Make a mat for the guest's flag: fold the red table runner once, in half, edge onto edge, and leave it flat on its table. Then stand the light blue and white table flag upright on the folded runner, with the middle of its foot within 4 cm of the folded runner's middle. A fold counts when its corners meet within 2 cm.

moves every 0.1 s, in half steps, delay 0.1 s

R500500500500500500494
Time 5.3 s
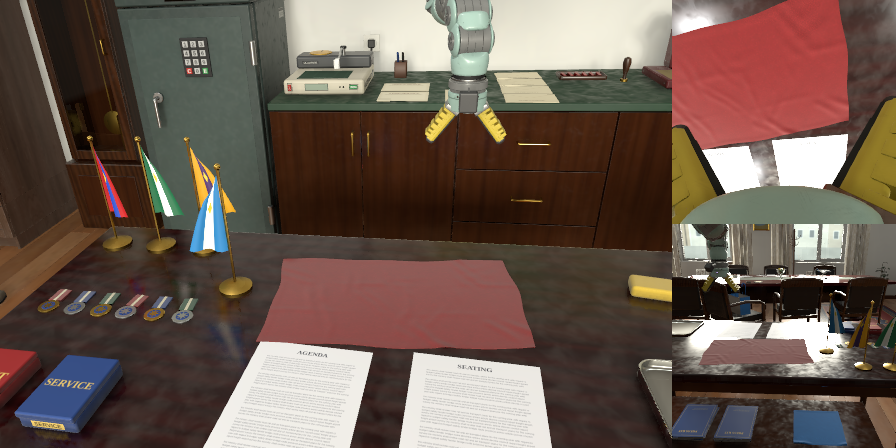C528 R556586491500600501598501481087e554528531

R505496486
R511490466500498500484
R522482440e484506437
R527476421500496500481e469496410
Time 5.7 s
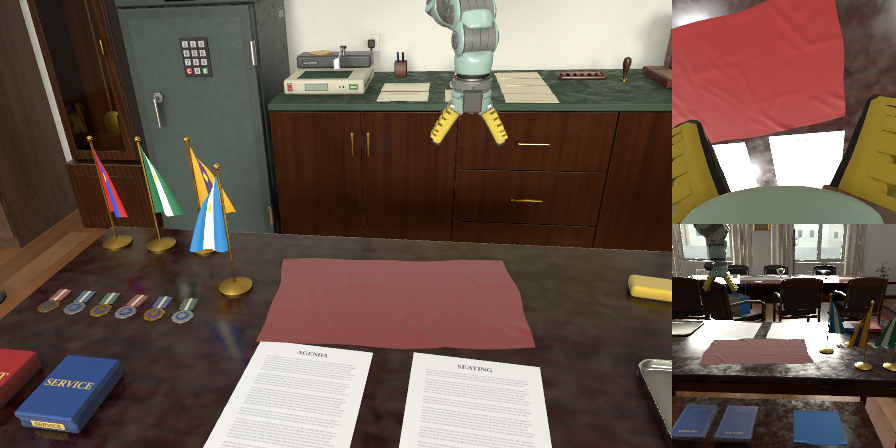C528 R558585486500600501598500482077e554529528

R533470409e467486392
R533468406500496500486e472478385
R535470407502496499500e482472385
R532472407502496499483e493468386
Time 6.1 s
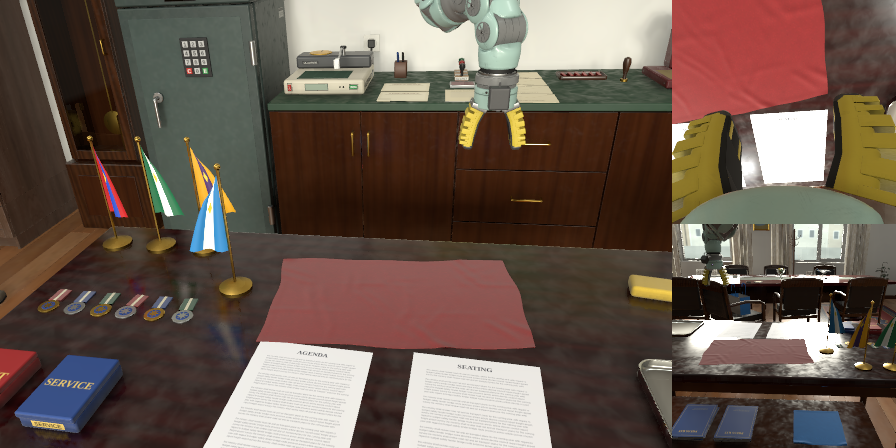C528 R565578466499600501599501485053e547526502

R533470406499496498500e502460392
R533470406497496500482e514456398
R533470406497496500500e529462407
R533470406497496500487e544472416
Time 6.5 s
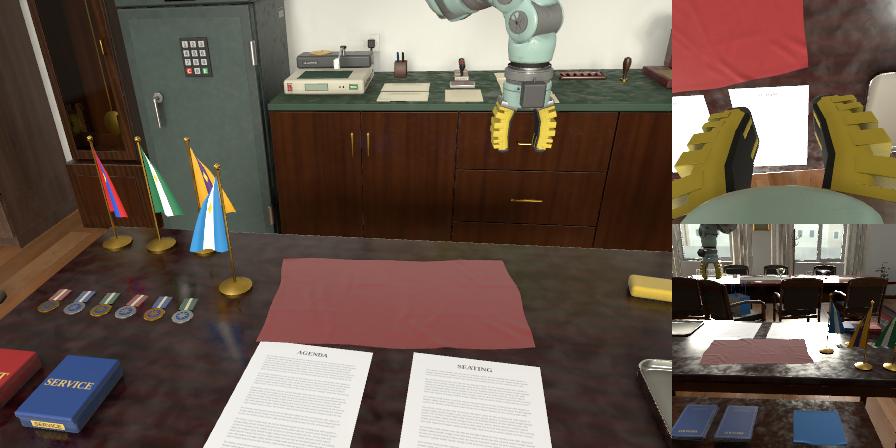C528 R571572446500600500599500487032e549518480

R529474420500496500500
R522480437500496500500
R515488463
hold
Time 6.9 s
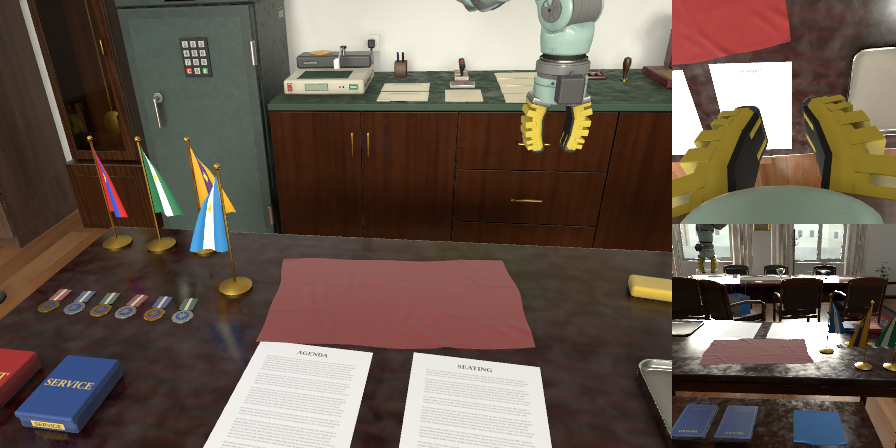C528 R575568433501600501599499489027e556515470

R500500497
hold
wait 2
R498504501
R498512501e498512501
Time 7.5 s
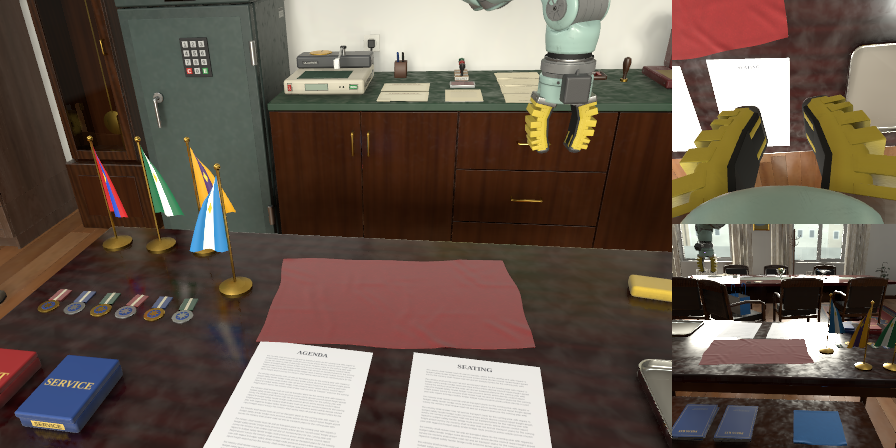C528 R576568432500600500599500489027e558514469

R500522500e498522501
R501530502e500530500
R500536500e500534500
R500544500e501542502
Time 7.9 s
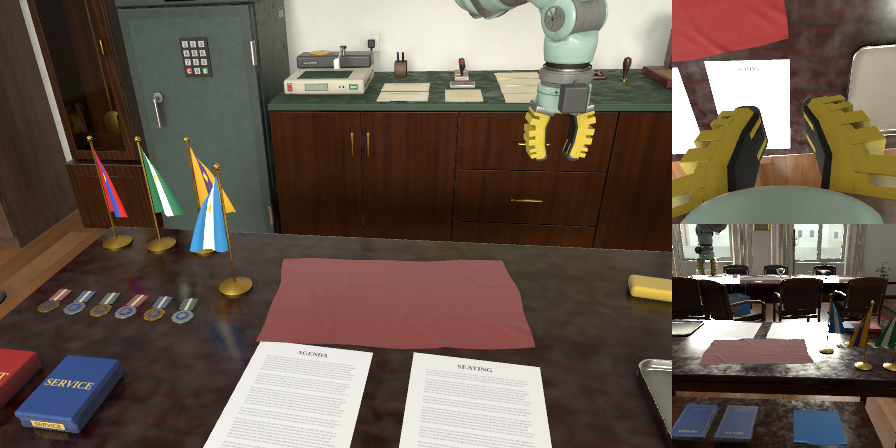C528 R576572433500600500599500489027e558518469

R500552500e501546502
R500548500e501546502
R500542500e500542500
R500542500e498542501
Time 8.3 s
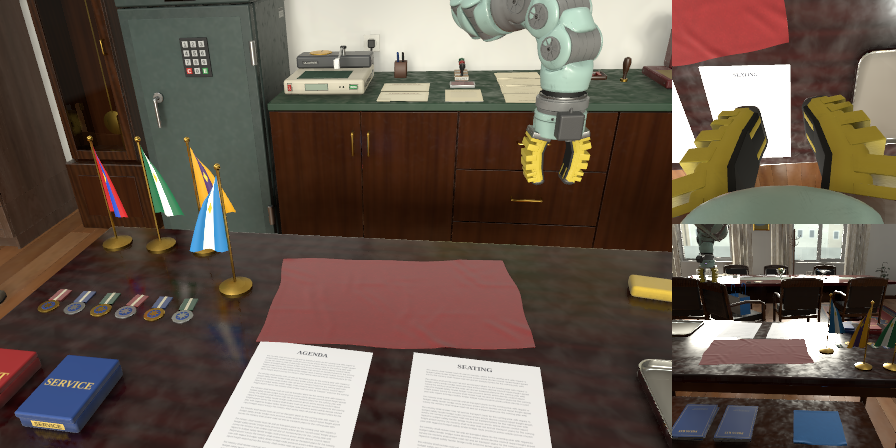C528 R576583433500600500599500489027e558529469

R500544500e498544501
R500546500e500544500
R500544500e500544500
R500542500e498542501
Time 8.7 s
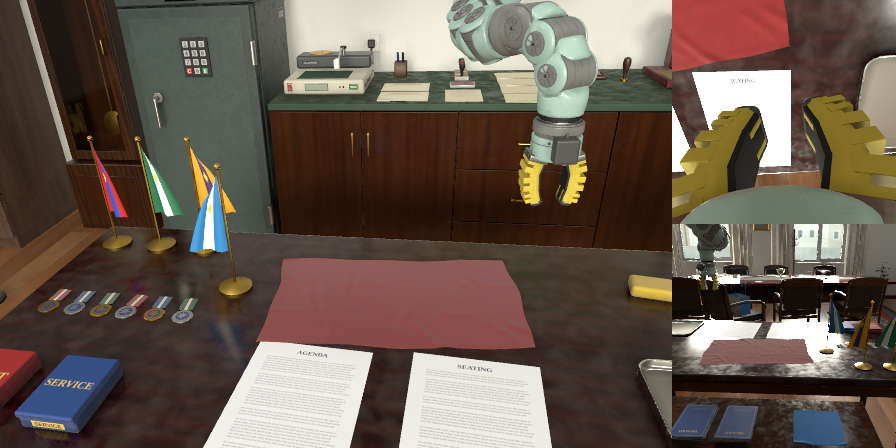C528 R576592433500600500599500489027e558538469

R500544500e498544501
R499542498e500544500
R500542500e500542500
R500540500e498540501
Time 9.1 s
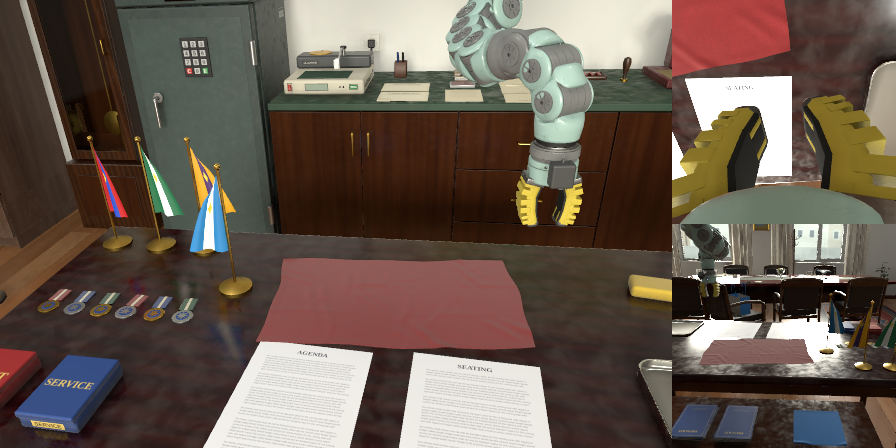C528 R576599433500600500599500489027e558545469

R500542500e498540501
R500542500e498542501
R500544500e500544500
R500544500e500544500
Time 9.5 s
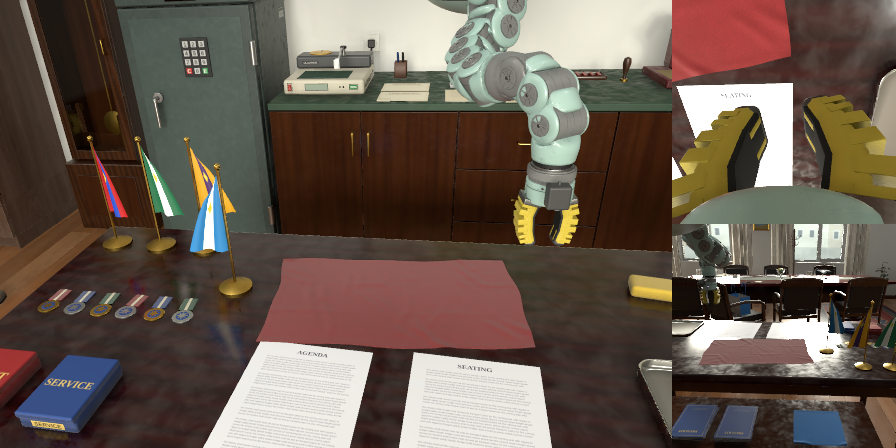C528 R576608433500600500599500489027e558553469

R500542500e500542500
R500540500e498540501
R500540500e498540501
R500544500e500542500
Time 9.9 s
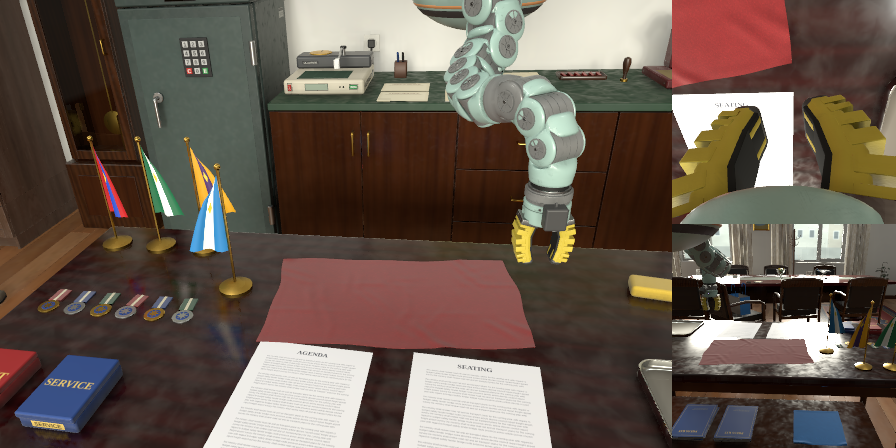C528 R576618433500600500599500489027e558564469

R500542500e500542500
R500544500e500542500
R500544500e498542501
R500544500e500544500
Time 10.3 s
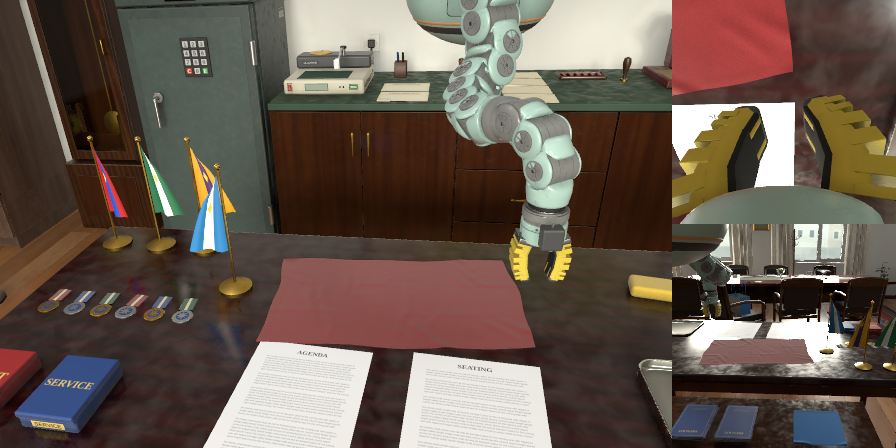C528 R576625433500600500599500489027e558570469

R500540500e498542501
R500542500e498542501
R500542500e498544501
R500544500e500544500
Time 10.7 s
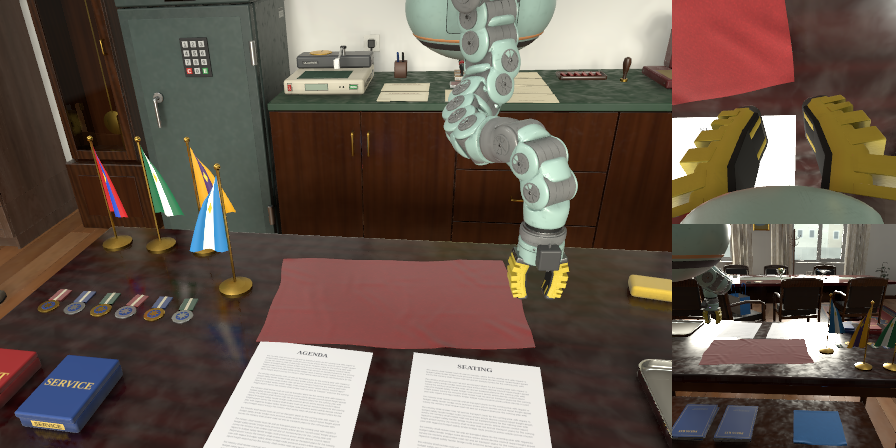C528 R576634432500600500599500489027e558579469

R500544500e500542500
R500544500e500542500
R500540500e498542501
R500532500e497538500
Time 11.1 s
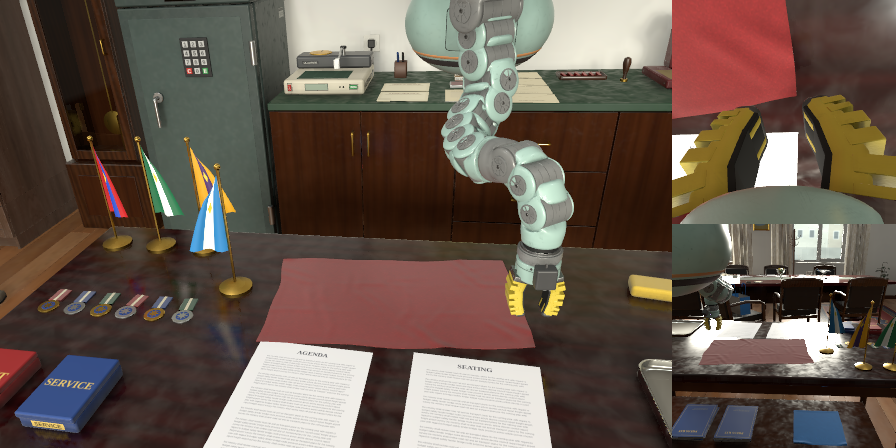C528 R576643433500600500599500489027e558588469

R500522500e497528500
R500514500e497518500
hold
hold
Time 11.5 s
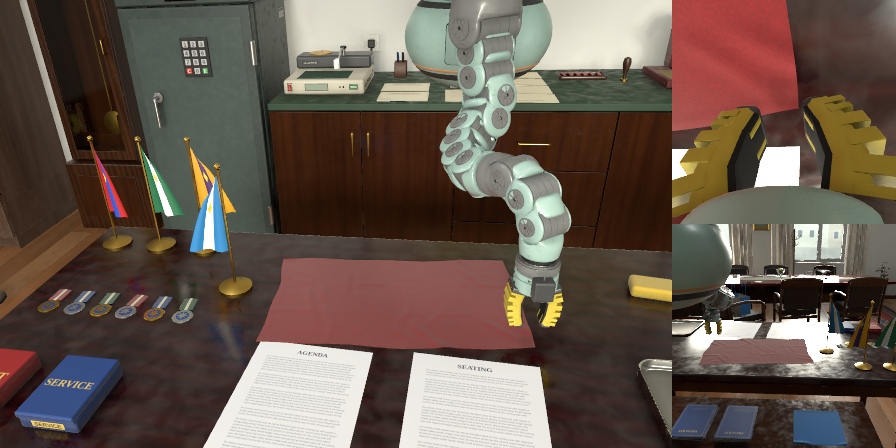C528 R576648433500600500599500489027e558594469

hold
hold
R500502500
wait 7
R499518498
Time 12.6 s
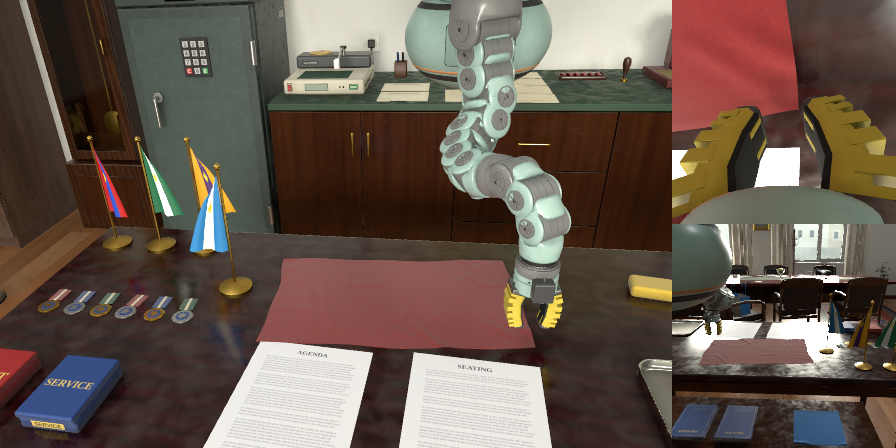C528 R576648433500600500599500489027e558594469

R496534498498500501500
R496542498
R496538498
R498524497
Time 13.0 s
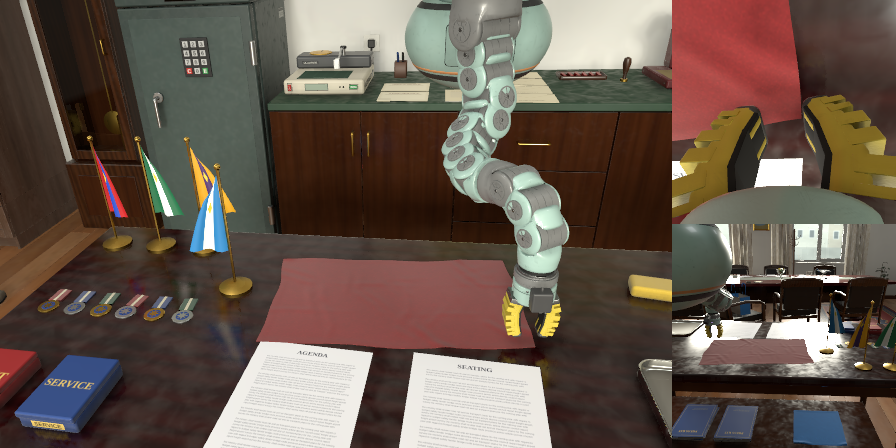C528 R575654432500600500599500489027e560598469

hold
hold
hold
R498502501
R498504501
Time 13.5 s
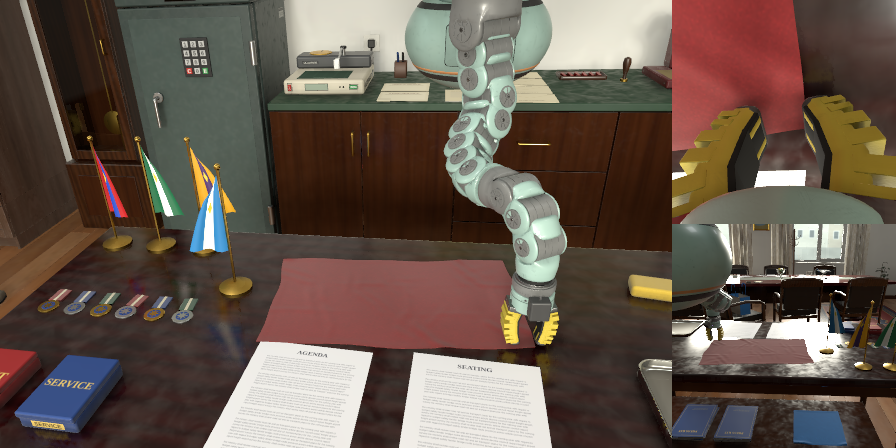C528 R575656432500600500599500489027e560598470

R500506500
R501506502
R501506502
R500508500
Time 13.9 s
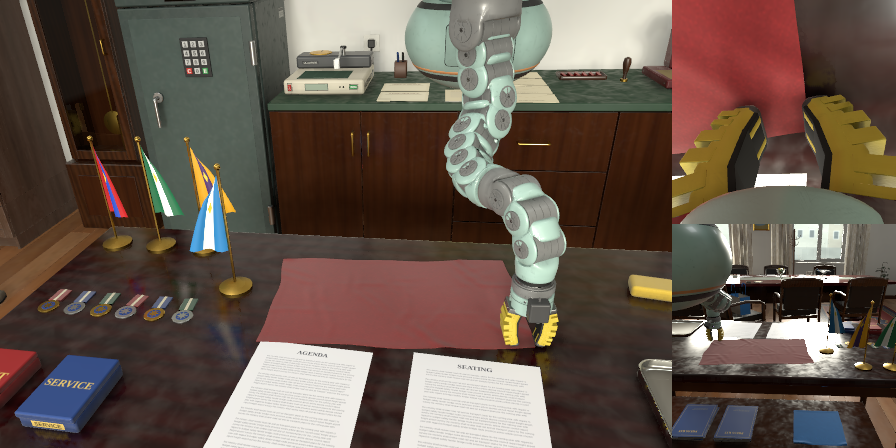C528 R575657432500600500599500489027e560599470

R500508500
hold
hold
hold
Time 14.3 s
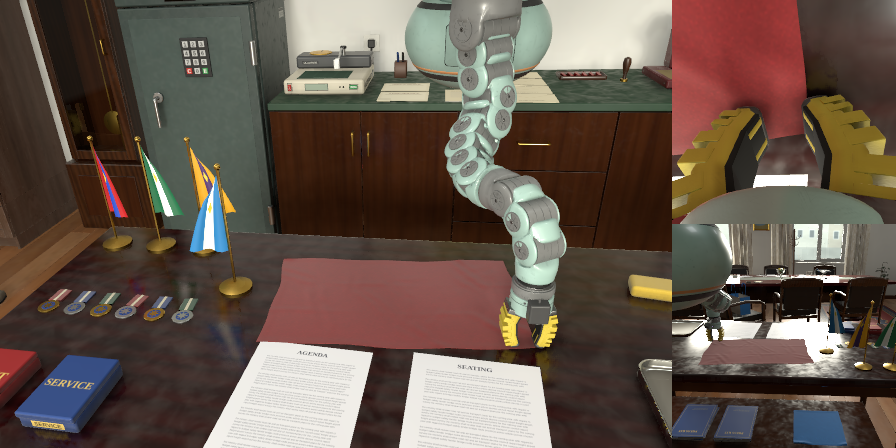C528 R575658432499600499599501489027e560599470

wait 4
R501506502500500497490
R501506502500500497490
R502506503500500500490
R502506503
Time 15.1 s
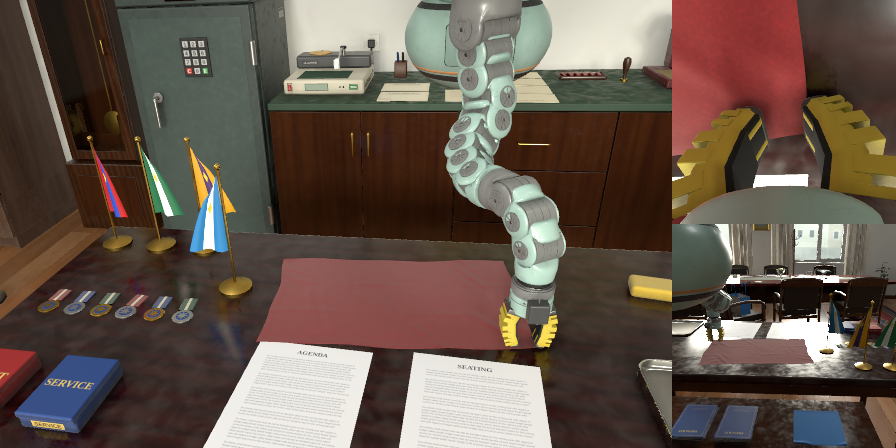C528 R575658432500600499599500489026e560599470

R502506503502498499490
R502506503500498497490
R502506503500500497491
R502506503500500497493
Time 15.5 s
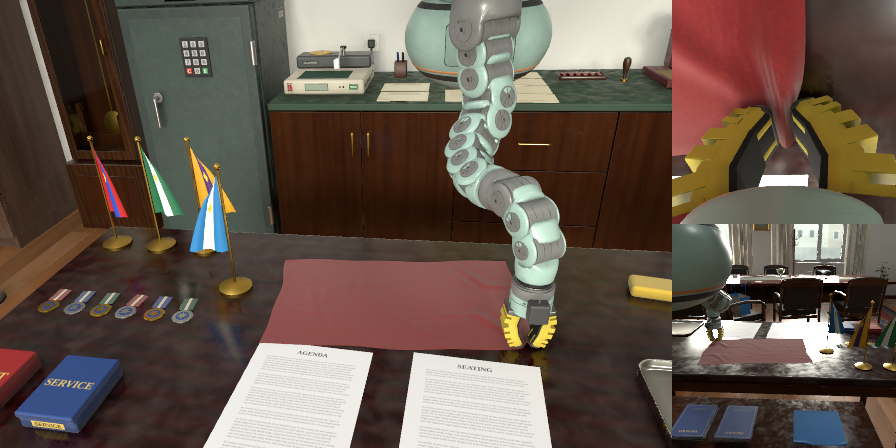C528 R575658432499600499599501490009e560599470

R502504503502500499495
hold
hold
hold
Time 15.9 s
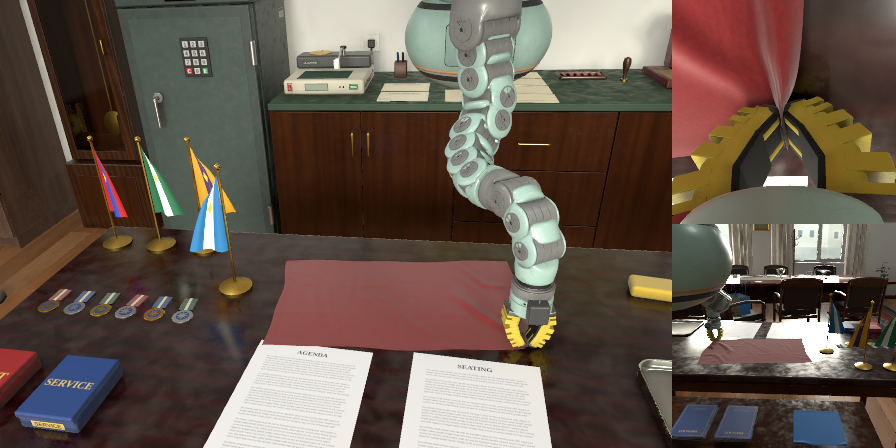C528 R575658432499600500599500489002e560599470

hold
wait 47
R501482502
R500458503
R491434502498500501500
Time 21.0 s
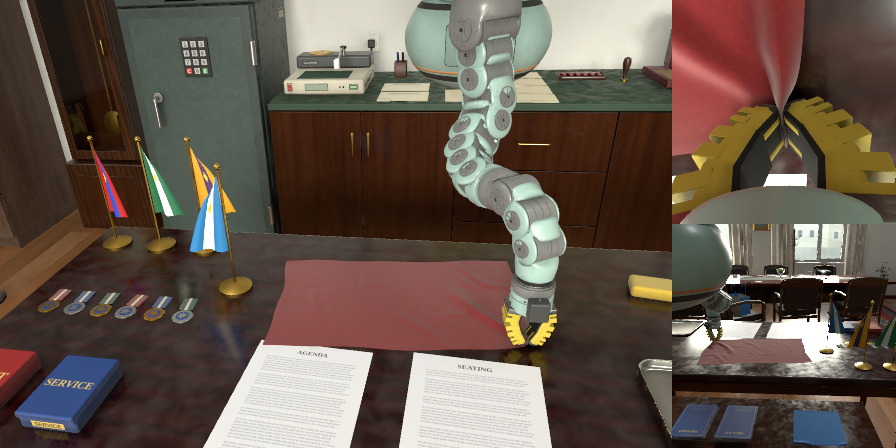C528 R575654432500600500599500490002e559597470

R480426500497500502500
R464422500492500506500
R450420498489500511500
R440418498485500514500
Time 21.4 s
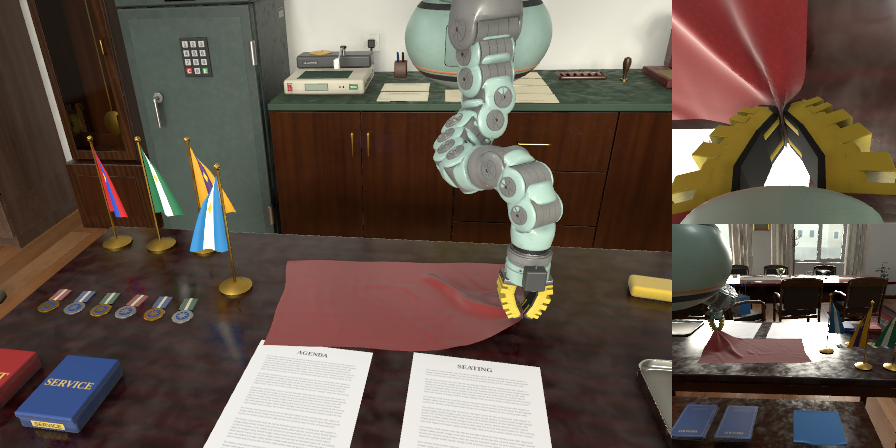C528 R570641432497600495599503490002e554592470

R435420497485502514500
R429426499487502515500
R422432500489500516500
R414442500494500515500
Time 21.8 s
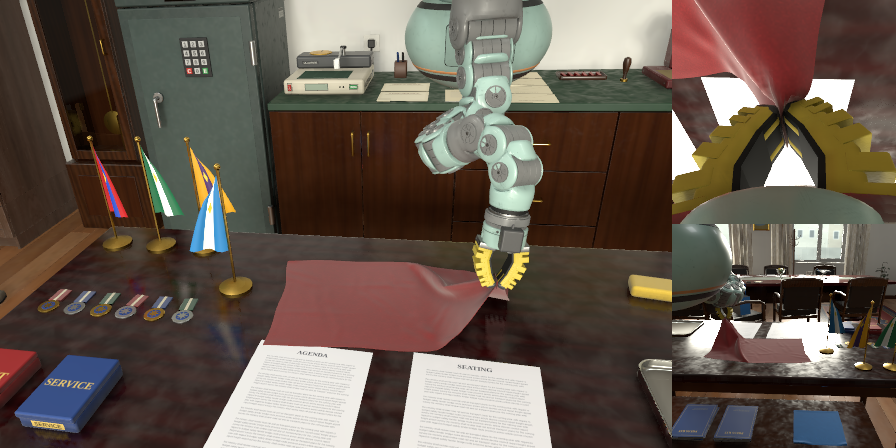C528 R557625432486598485599512488002e545583473

R407452501495502514500
R403464502497502512500
R400476504500500510500
R398488508505500509500
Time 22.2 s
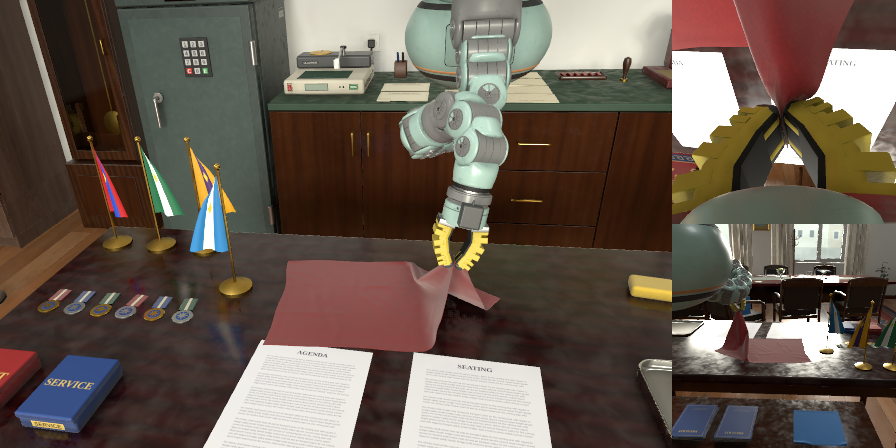C528 R538616433478596483597520487002e535576477

R397496511508502507500
R400506511510502503500
R400516511512502499500
R403526512514500495500
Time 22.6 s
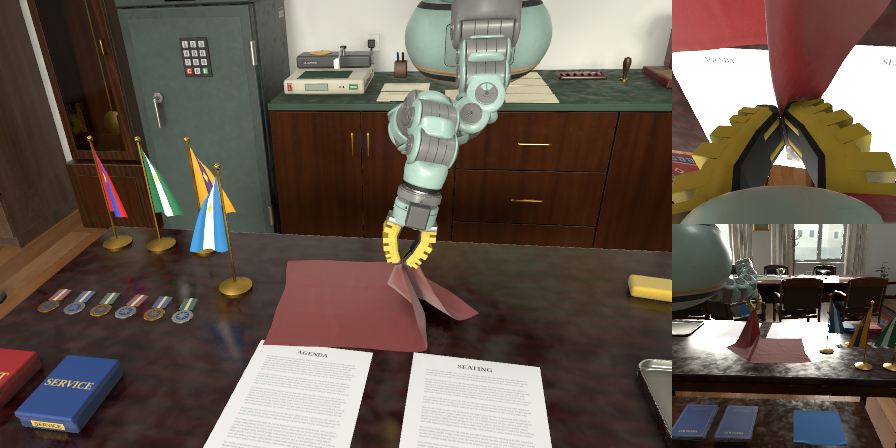C528 R518616436475596489596523488002e529575481

R406534512514500495500
R412538507510500497500
R418540505508502501500e492534463
R421542503506500508500
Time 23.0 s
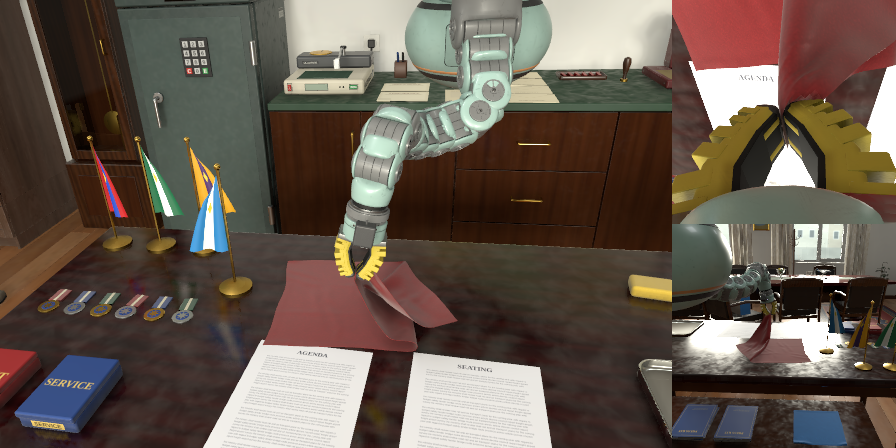C528 R499623438480598497597520489002e527577477

R416542496499498516500
R419548497496498524500
R422548494491498527500
R432544494491498527500
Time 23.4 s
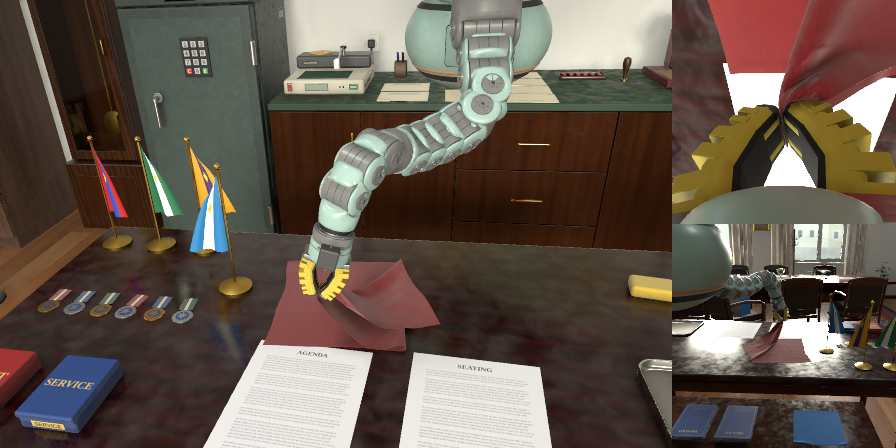C528 R481634439468595497594532490002e526583470

R445536492490498523500
R464518493492498516500
R485508497
hold
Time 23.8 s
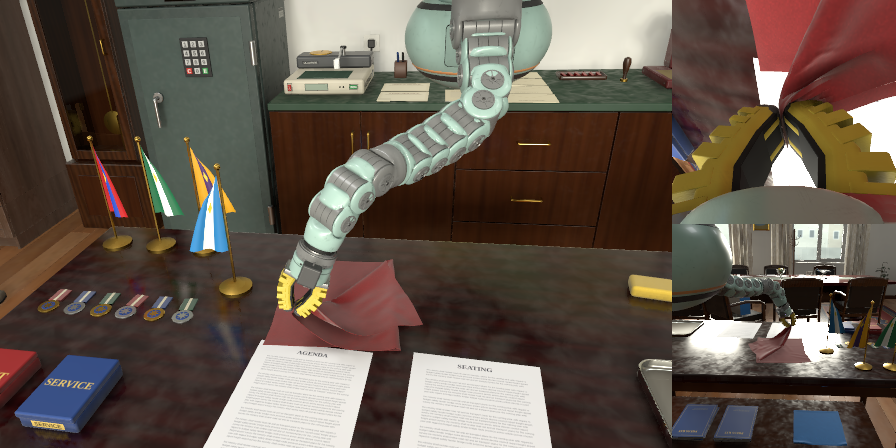C528 R474639438459591493591540490002e526585468

R500500497500500503500
hold
hold
hold
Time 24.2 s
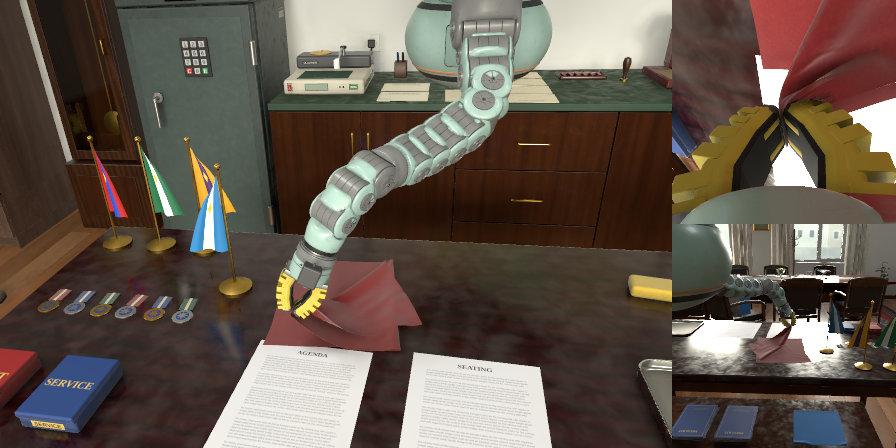C528 R473639438457590493590542490002e527586468

hold
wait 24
R488516504500500503500
R479532509501500507500
R474542512503500510500
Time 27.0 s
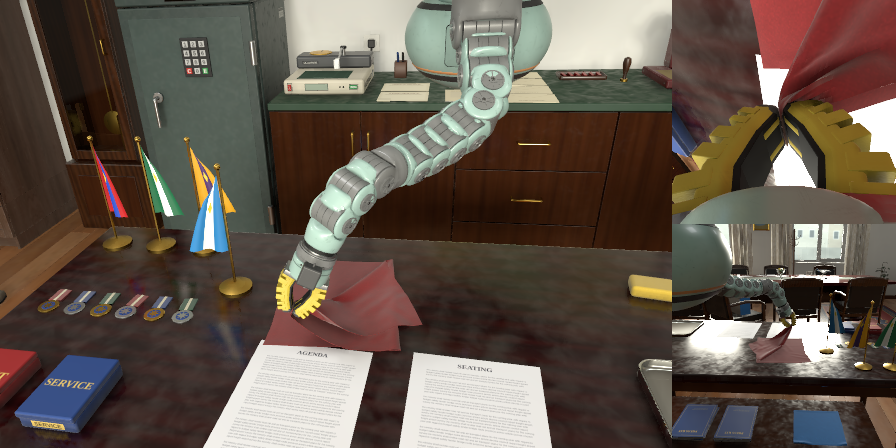C528 R473640438457590493590542490002e526586468

R475542510503500510500
R475542510503500510500
R476536508500500510532
R486524505
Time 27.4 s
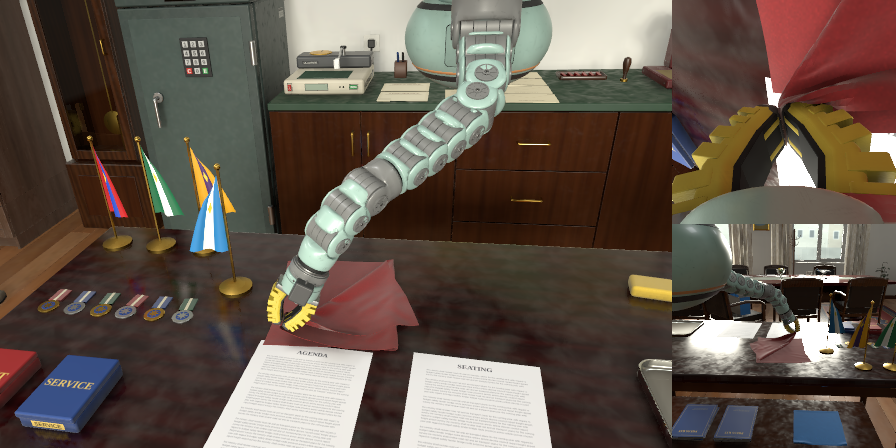C528 R467650440450587495587549490002e524588464

hold
R499502498500498500500
hold
hold
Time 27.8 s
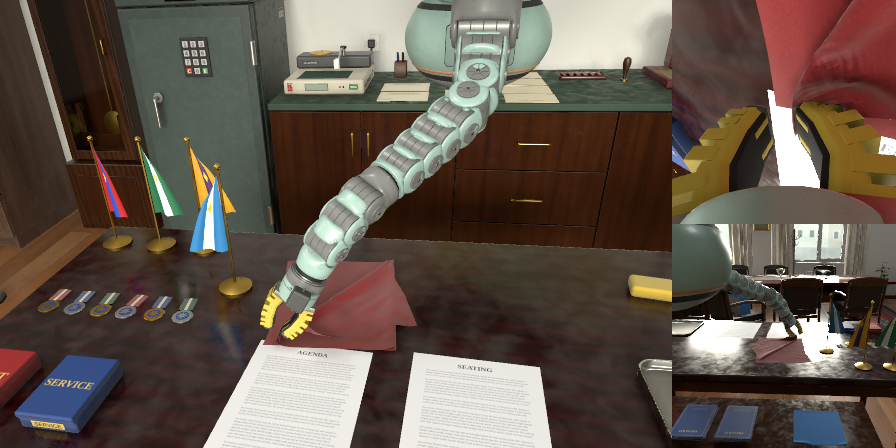C528 R466652441449586495586551491026e523588465

hold
hold
R500500500
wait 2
R498476501
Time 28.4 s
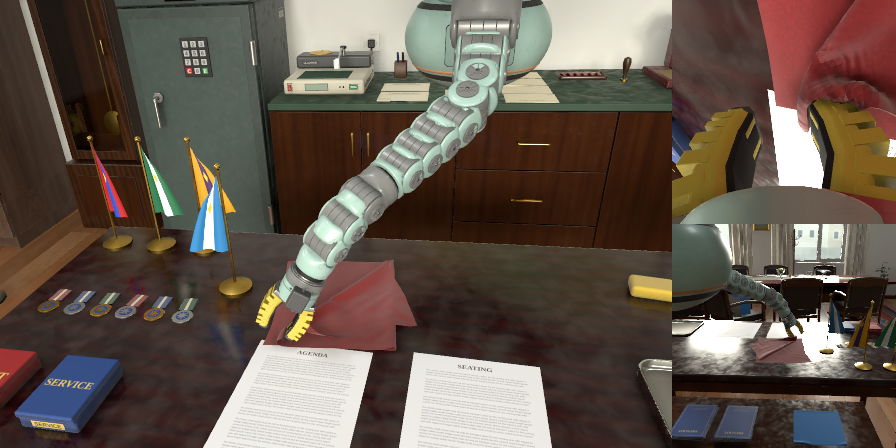C528 R466652441449586494586551491035e523588465

R497452502500502500500
R505432504500506500500e521474507
R518434507499510498500e527476512
R526454505498510497500
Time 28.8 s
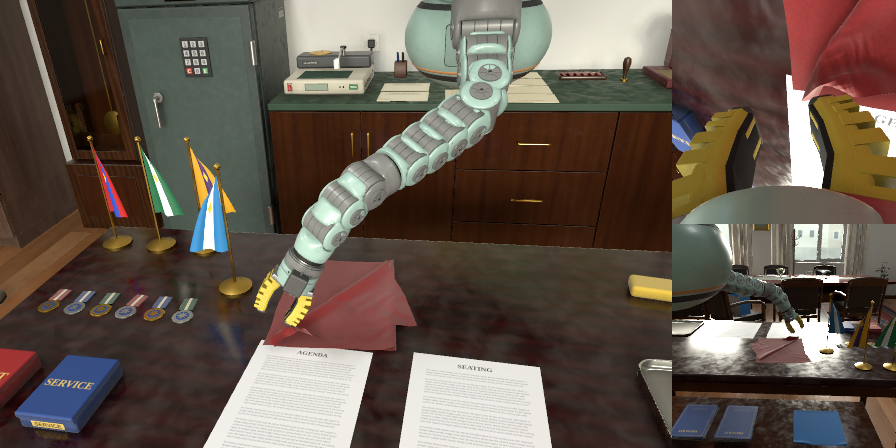C528 R466642442449586495586550489035e525585465

R526480505498508497500
R525496506499508496500
R525498506500508497500
R522496506498508497500e517496502
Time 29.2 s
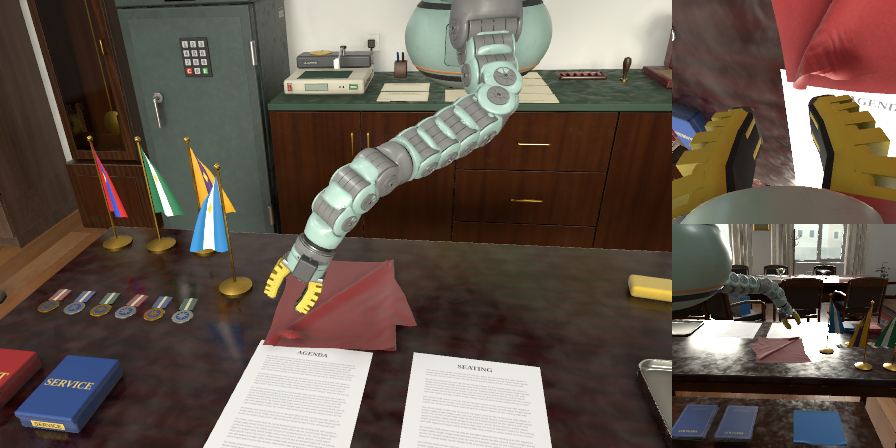C528 R471638443451587497586548483035e530582467

R524498504498508497500e514504512
R519494505497510500500e506512521
R516490501497510500500e491518535
R525496503498508497497e478524547
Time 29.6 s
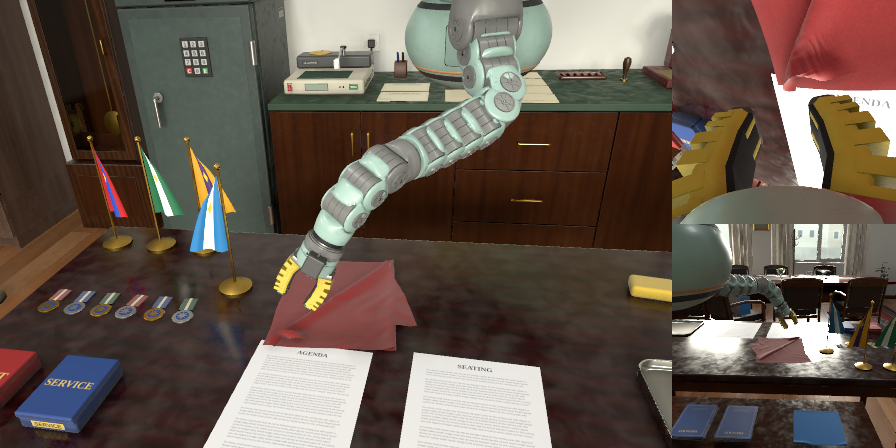C528 R476636443451587498585547476035e532583471

R540502509498512494500e478522553
R557506514497516490500e483512546
R561502513494522489500e490504536
R564500514494528489500e495502529
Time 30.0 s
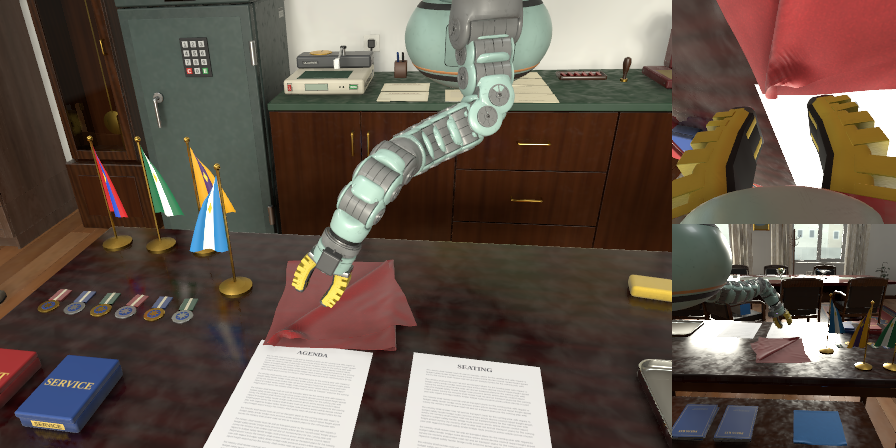C528 R486636445455589501584543466033e529586480

R579502517491540485500
R590506519487552480497
R587512518486560478500e503518513
R578514516486562478500
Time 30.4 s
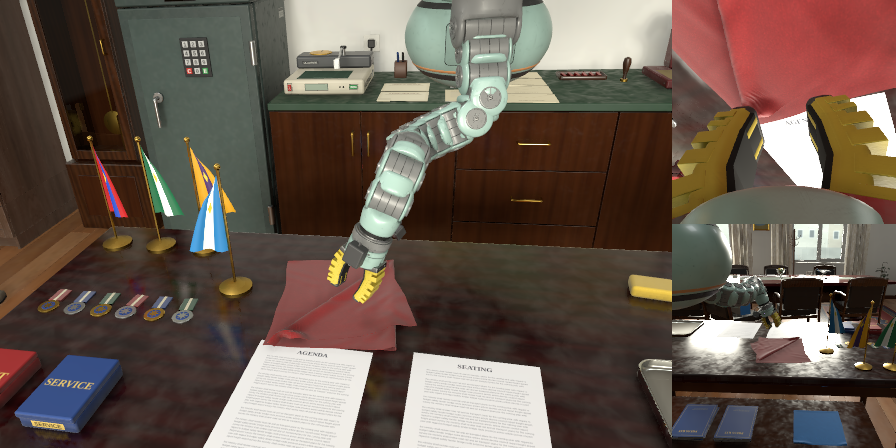C528 R501637448464593506575532442032e529587484

R567512511484562479500
R563514509486562478500e501512512
R561516511486562478500e498506514
R561516511486562478500e496502521
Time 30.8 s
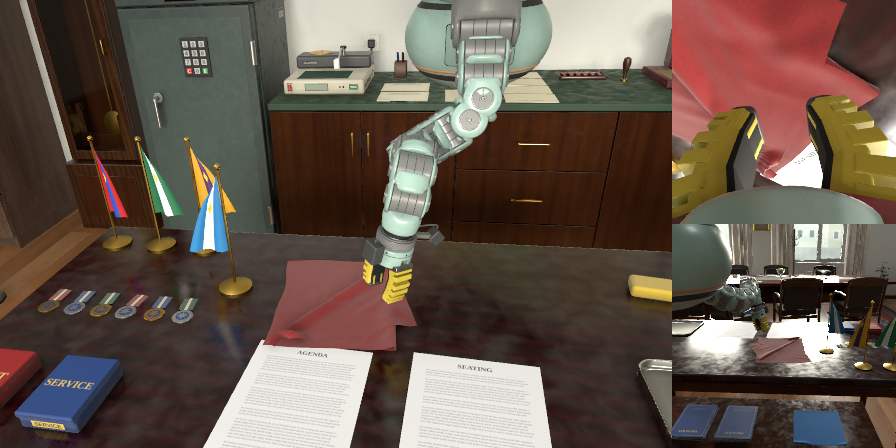C528 R517640451482598507543514411032e530591487

R560518512486562478500e497506525
R557516512487558480500e499510528
R547512509488546484500e501512524
R534508504491532489500
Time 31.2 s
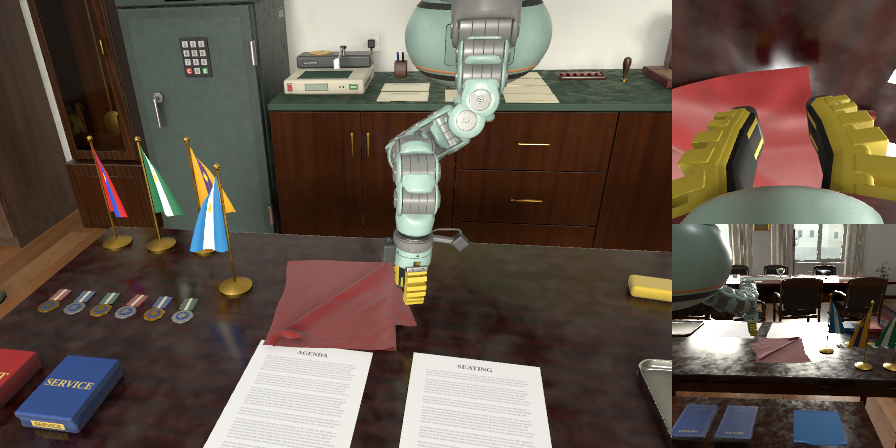C528 R528644453497600502507502400032e530593492

R517506502495518494500
R506502501
hold
hold
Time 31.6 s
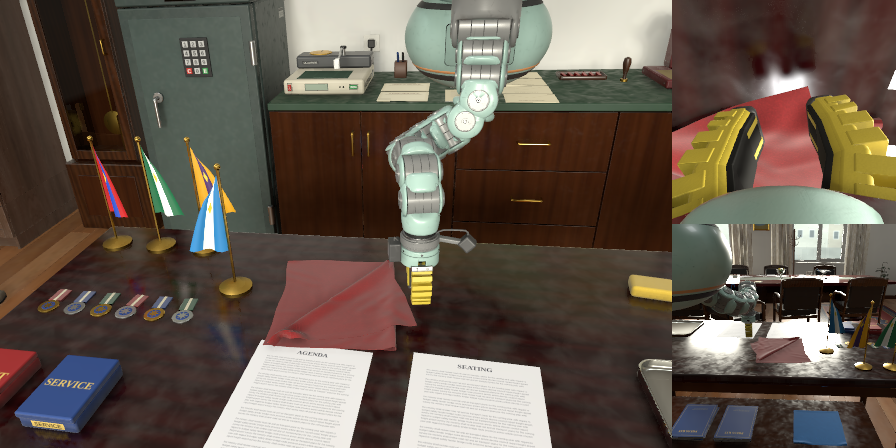C528 R530644453499600500498500400032e530594494

R491516495502492499500
R481534492502484499500
R478546492500484500500
R484546495500488500500
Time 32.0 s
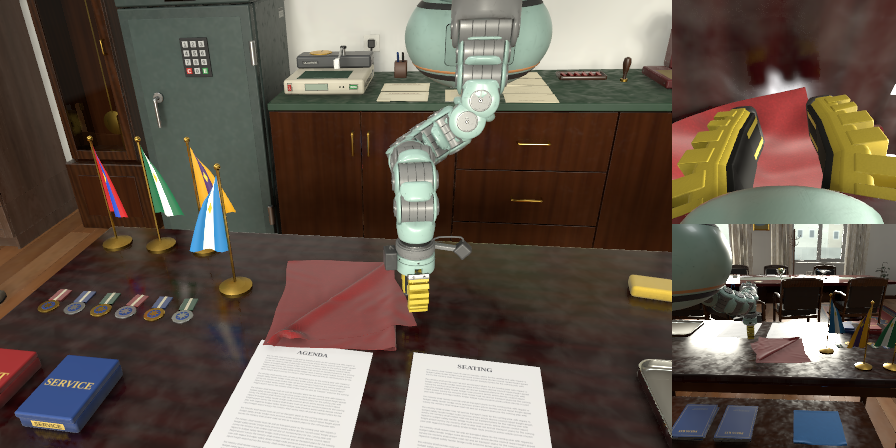C528 R528649452500600500505500400032e530595493

R490542497500492500500
R497534500
R500522503
R500508500
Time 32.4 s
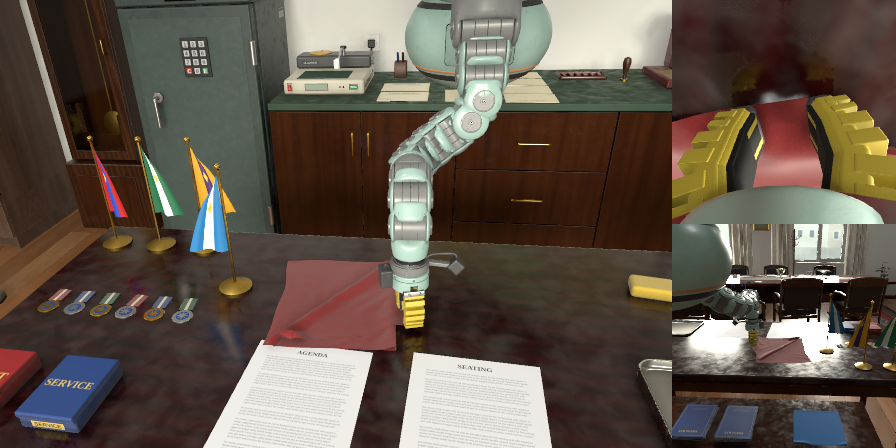C528 R526657452501600501510501400032e532599491

hold
hold
hold
R500502500
R500504500
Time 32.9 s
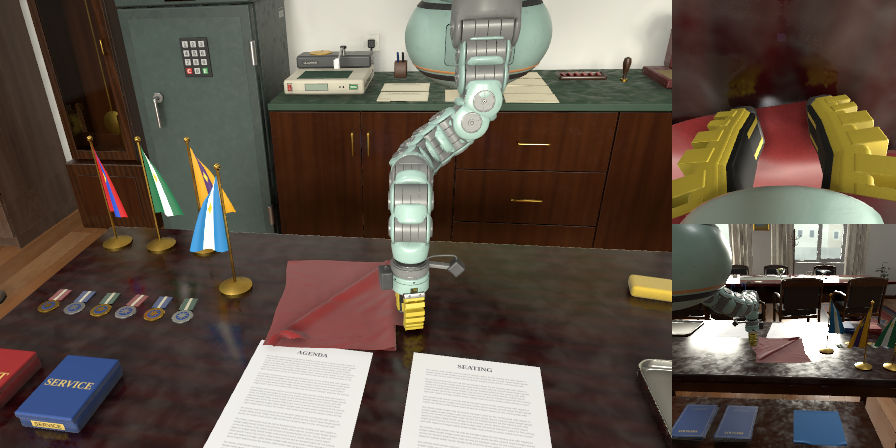C528 R526657452500600500510500400032e532599491

R500506500
R500506500
R500506500500500500497
hold
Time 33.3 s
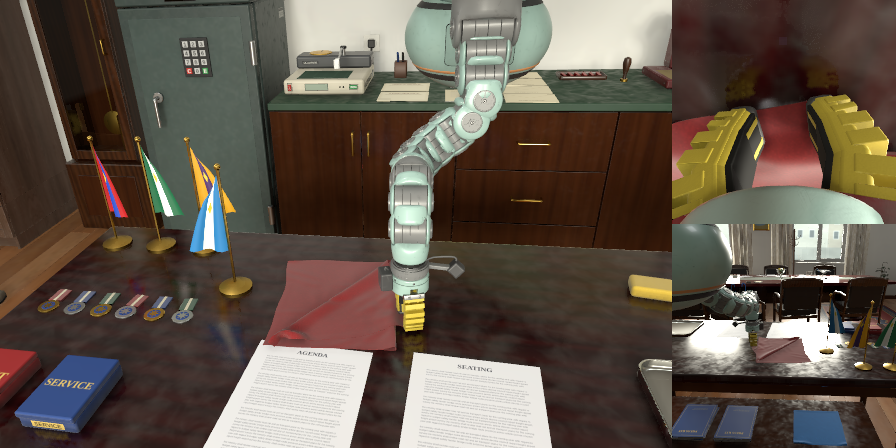C528 R526658451500600501510501400032e532599491

R501506502
hold
hold
hold
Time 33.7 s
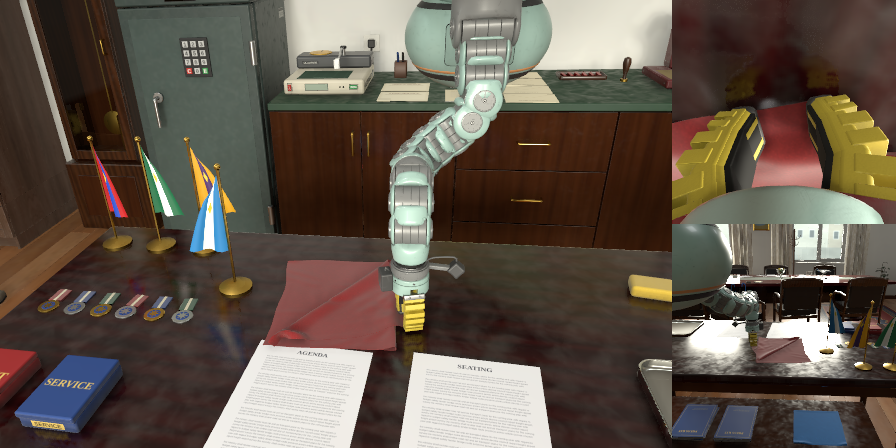C528 R526658452500600501510501400032e532599491

hold
hold
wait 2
R501506502500500500490
R501506502500500500490
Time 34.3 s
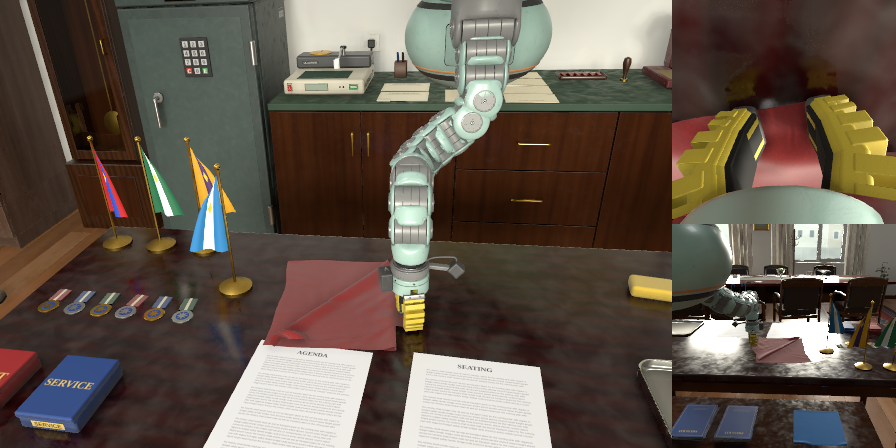C528 R526658452500600501510501400031e532599491

R500506500497500500490
R500504500497502500490
R501504502500502500490
R501504502500500500492
